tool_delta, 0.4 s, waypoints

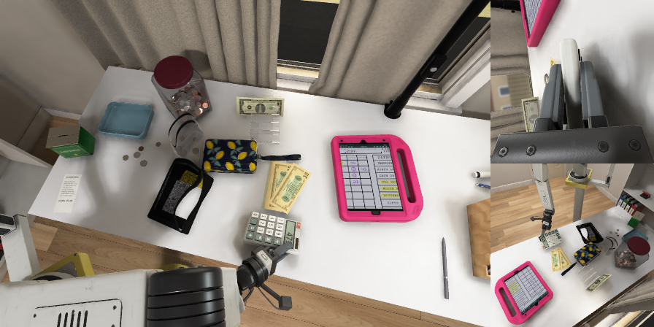R 64 718 64, 77 39 50, -12 86 -49, 13. Camera 783, -6 92 39, 100 6 0

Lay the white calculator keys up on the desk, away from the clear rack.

R497509503500500500487
